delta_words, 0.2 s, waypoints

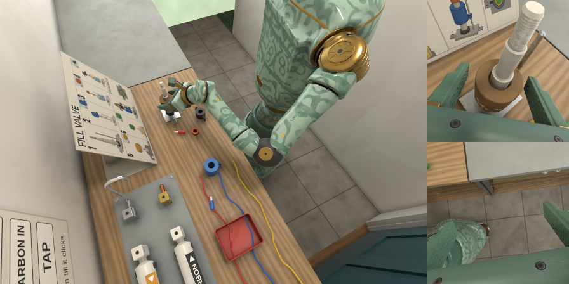R -29 431 982, -39 90 -19, -50 -4 86, 110. L -188 631 529, -76 56 32, 38 0 92, 72. Base. Camera 725, 0 88 47, 100 -1 0

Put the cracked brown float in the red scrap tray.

R right 0 L left 2 down 1 away 2 tipaway 0 B500500500
